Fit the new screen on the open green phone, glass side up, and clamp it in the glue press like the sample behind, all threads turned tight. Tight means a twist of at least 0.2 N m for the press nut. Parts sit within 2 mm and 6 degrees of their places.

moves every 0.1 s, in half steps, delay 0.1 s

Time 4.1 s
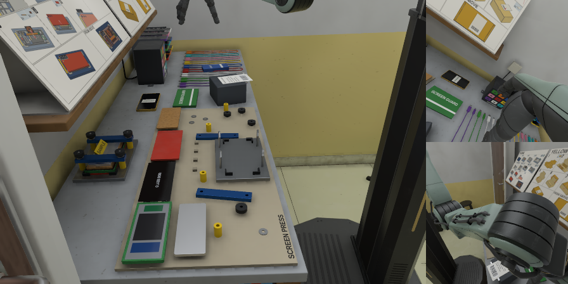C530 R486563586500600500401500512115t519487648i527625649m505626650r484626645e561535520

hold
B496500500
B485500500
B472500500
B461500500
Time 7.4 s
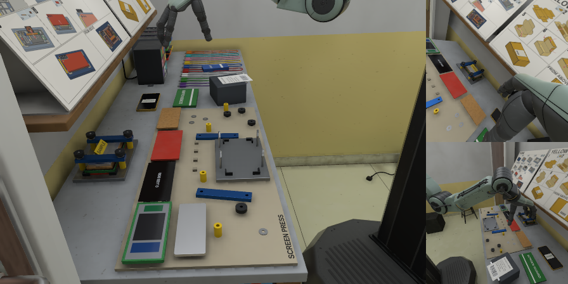C530 R480563511500600500406500466115t519487648i527625649m505626650r484626645e576535485

hold
R500504500
R500518500e500518500
R500534500e500536500
R500542500e500542500
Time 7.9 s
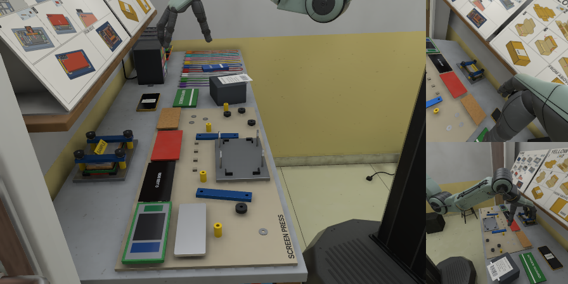C530 R480566511500600500406500466115t519487648i527625649m505626650r484626645e577539485

R500536500e500540500
R500526500e500530500
R500510500e500514500
hold
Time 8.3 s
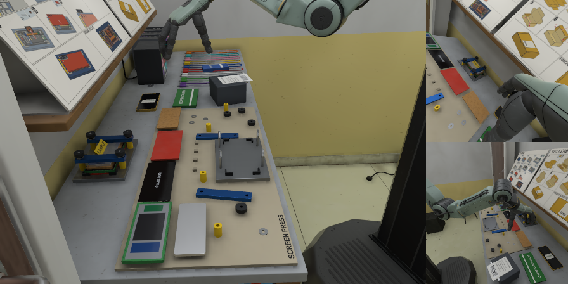C530 R480573511500600500406500466115t519487648i527625649m505626650r484626645e576546485

hold
hold
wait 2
Ri501500500m501500500r500488501
Ri502500500m502500500r500451492
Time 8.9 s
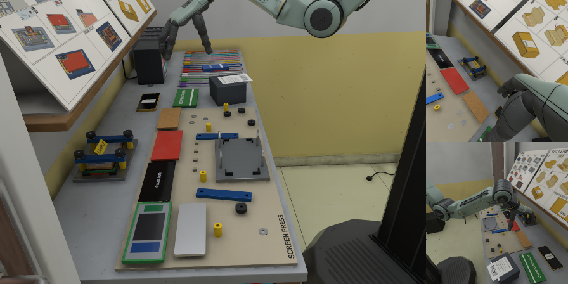C530 R480573511500600500406500466115t519487648i527625649m505626650r484626645e576546485

Ri503500500m502500500r502430465
Rm502500500r503439438
Rr504471444
hold
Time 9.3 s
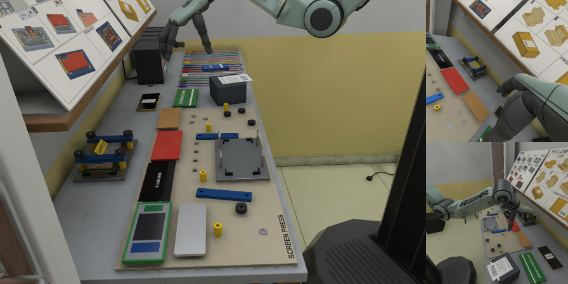C530 R480573511500600500406500466115t519487647i530625649m508626650r487550599e577546485

hold
R499502497i500499500r500500497
R496510486500502500500t500504501i500494501m500496500r500500499
R492520470500504500500t500507501i500491501m500493500
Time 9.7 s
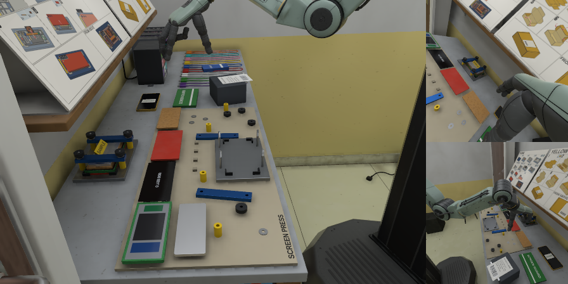C530 R480573511500600500406500466115t519487647i530625649m508626650r487549580e576546485

R488530450500506500500t500510501i500489500m500490500
R485540435499510502500t500510500i500490500m500489500
R482550423499514502500i501496500m500490500
R481554419501514503500t500504500i501497500m500495500
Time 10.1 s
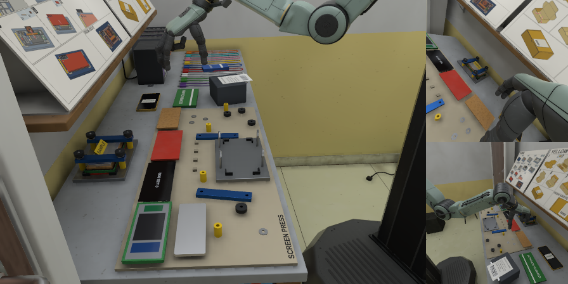C530 R477581498500600500404500472094t520499649i530611650m508614650r487549580e580551476

R479552418501514503500t500503500i500498500m500499500
R479552418499516502500t500510501i500494500m500497500r500500498
R482554417499516502500t500502500i499500500m500499500r499500500
R482554417499514502500t500507500i500497500m500495500r500500499
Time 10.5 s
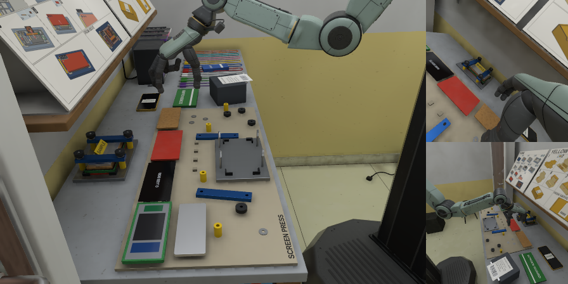C530 R473592482499600500402499482087t520503649i531608650m508610650r487549580e582554468

R480554416499514502500t500497500i500502500m501500500r500500501
R479554420499514502500
R482552429499512502500t500496500m500502500
R487546441501508503500
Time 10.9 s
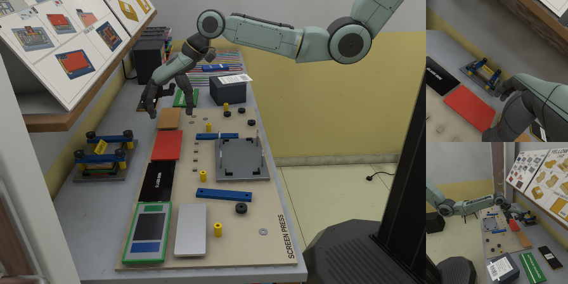C530 R468604464499600500400499494084t520505649i531608650m509608650r487549579e584556460

R492536460501506503500
R495526475
R497514489
R499504497
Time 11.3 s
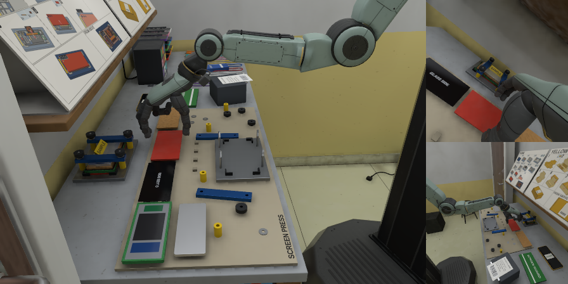C530 R466613454498600501400498498086t520503649i531608650m508609650r487549580e583556455

hold
hold
R500512500
R499524502498502499500
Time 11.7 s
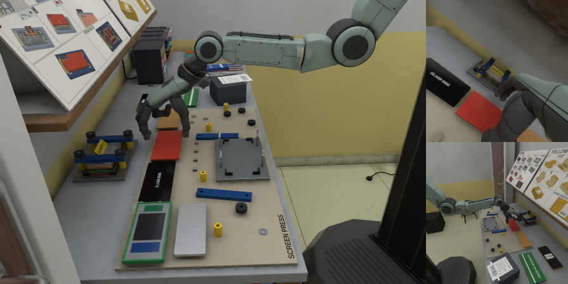C530 R465614454497600500400497498086t520503649i531608650m508609650r487549580e583556455

R499528502
R499526502
R502522501
R502514501
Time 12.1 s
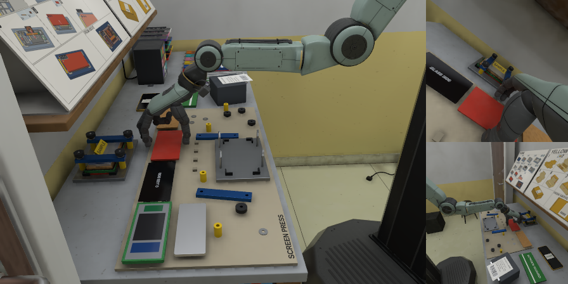C530 R465620454498600499400498499086t520503649i531608650m508609650r487549580e583556455

R502508501
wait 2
Rt500501500i500499500m500498500
Rt500504500i500496500m500495500
hold
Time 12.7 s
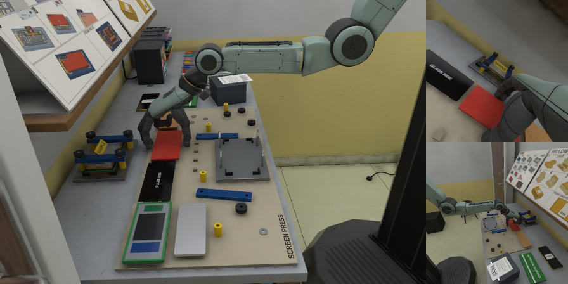C530 R466621454498600500400498499084t520504649i531607650m508607650r487549580e583556455

Rt500504500i500496500m500495500
Rt500504500i500496500m500495500
Rt500504500i500495500m500495500
Rt500504500i500495500m500495500
